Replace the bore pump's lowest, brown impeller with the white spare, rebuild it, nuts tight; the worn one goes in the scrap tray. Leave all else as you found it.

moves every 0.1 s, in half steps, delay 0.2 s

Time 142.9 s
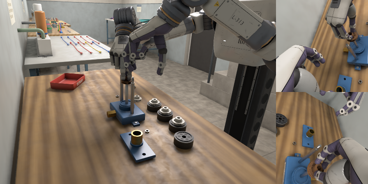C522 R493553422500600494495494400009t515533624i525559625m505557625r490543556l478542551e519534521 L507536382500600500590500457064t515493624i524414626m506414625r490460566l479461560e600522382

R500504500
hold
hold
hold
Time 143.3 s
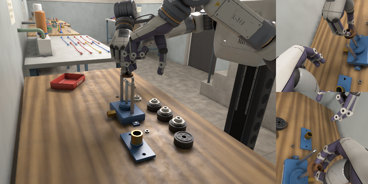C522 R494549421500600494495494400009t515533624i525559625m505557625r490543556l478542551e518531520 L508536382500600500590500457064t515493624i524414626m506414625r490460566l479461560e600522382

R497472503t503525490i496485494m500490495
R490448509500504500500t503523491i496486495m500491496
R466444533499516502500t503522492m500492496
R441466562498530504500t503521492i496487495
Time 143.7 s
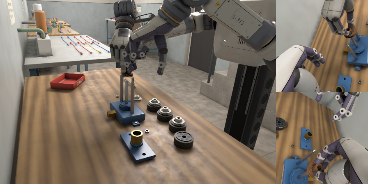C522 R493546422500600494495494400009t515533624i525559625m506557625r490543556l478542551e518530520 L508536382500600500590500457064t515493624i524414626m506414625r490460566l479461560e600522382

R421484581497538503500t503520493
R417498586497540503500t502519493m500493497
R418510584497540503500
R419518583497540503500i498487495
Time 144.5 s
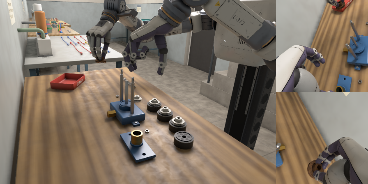C522 R465544450493599492450489414010t516533624i523560626m506557625r490543556l478542551e516529541 L508536382500600500590500457064t515493624i524414626m506414625r490460566l479461560e600522382

R425544577497538503500
R425544577497538503500t500518494
R425544579497538503500
R423544578498538506500
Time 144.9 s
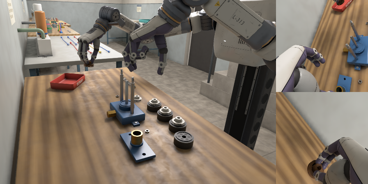C522 R450552466489599492430486430010t516533624i523560625m506557625r490543556l478542551e517532550 L508536382500600500590500457064t515493624i524414626m506414625r490460566l479461560e600522382

R423542578498538506500
R423544578498538504500e504504511
R425544579497538503500
R426542575496536505500
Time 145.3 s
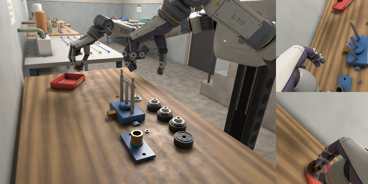C522 R435561481484598493415483451010t515533624i523559625m506557625r490543556l478542551e519535555 L508536382500600500590500457064t515493624i524414626m506414625r490460566l479461560e600522382

R435536565498532506500
R447530553498526504500
R465520535499518502500
R481512520499510502500
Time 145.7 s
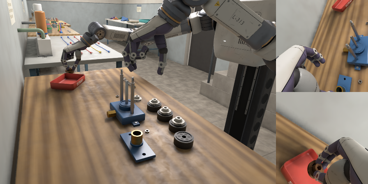C522 R420569496481598495406480472010t515533624i523559625m506557625r490543556l478542551e519536554 L508536382500600500590500457064t515493624i524414626m506414625r490460566l479461560e600522382

R492504508t499518494m500495498
hold
hold
R500518500
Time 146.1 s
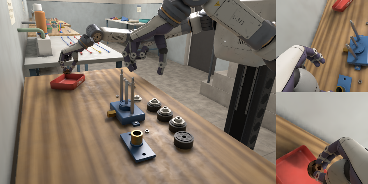C522 R417571499479598496405479479010t515533624i523559625m506557625r490543556l478542551e519536553 L508536382500600500590500457064t515493624i524414626m506414625r490460566l479461560e600522382

R500536500
R500552500
R500552500
R500544500
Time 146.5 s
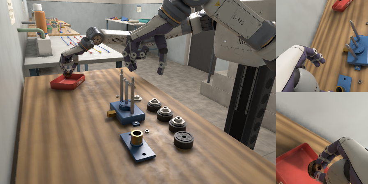C522 R417576499479598496405479478011t514533624i523559625m506557625r490543556l478542551e519537552 L508536382500600500590500457064t515493624i524414626m506414625r490460566l479461560e600522382

R500534500
R500518500
hold
hold
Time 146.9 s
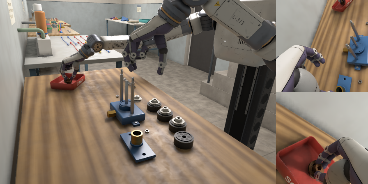C522 R417584499479598496405479478011t514533624i523559625m506557625r490543556l478542551e520541551 L508536382500600500590500457064t515493624i524414626m506414625r490460566l479461560e600522382

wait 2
R500498500t501514496i499491497m500495498
R500496500t500505499i500497499m500498499
R500494500t500499500i500501500m500501500
R500490500t500497500i499503500m500503500
R503470497t500495500i499505500m500505500
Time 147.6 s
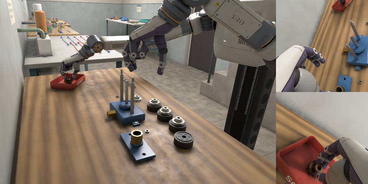C522 R417584499479598496405479478012t514532624i523560625m506557625r490543556l478542551e520541551 L508536382500600500590500457064t515493624i524414626m506414625r490460566l479461560e600522382

R514450493501498498500t501492500i500510500m500512500r500498503l501499504
R543452477502492496500t501495500i501507500m500509500r500499503l500499503e501484533
R575466463502486494500r500498506l501498506
R595484452502482494500r500499504l500499503
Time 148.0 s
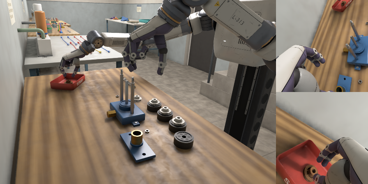C522 R419577498480598496405480478027t514525624i523568625m506567625r490542558l478541553e520540552 L508536382500600500590500457064t515493624i524414626m506414625r490460566l479461560e600522382

R600494450502480494500l500500503
R601500448503480493500r500500502l500500502
R601500448503480493500r500500502
R601498448503480493500r500500502
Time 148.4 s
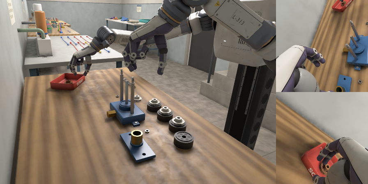C522 R437574489483598496408483466030t514524624i523569625m506569625r490541562l478540557e522540561 L508536382500600500590500457064t515493624i524414626m506414625r490460566l479461560e600522382

R601500448503480493500r500500502l501500501
R601498448503480493500
R601500448503480493500e502502501
R600498450503480493500r500499501
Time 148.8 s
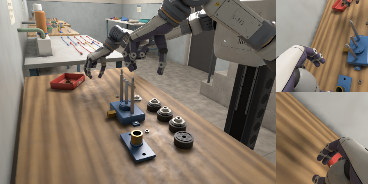C522 R457573479488599496412487453030t514524624i523569625m506569625r490541565l478539559e524542564 L508536382500600500590500457064t515493624i524414626m506414625r490460566l479461560e600522382

R600496450503480493500
R601498448503480493500
R599498447503480493500
R597498448503482493500
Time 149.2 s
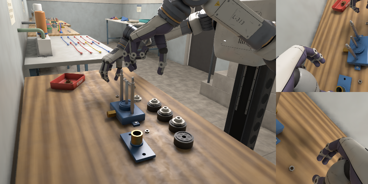C522 R477573469493600497419492442030t514524624i523569625m506569625r490540566l479539559e524543564 L508536382500600500590500457064t515493624i524414626m506414625r490460566l479461560e600522382

R592498453502482494500
R578498462502484494500
R558498471502488496500
R537498479502492496500
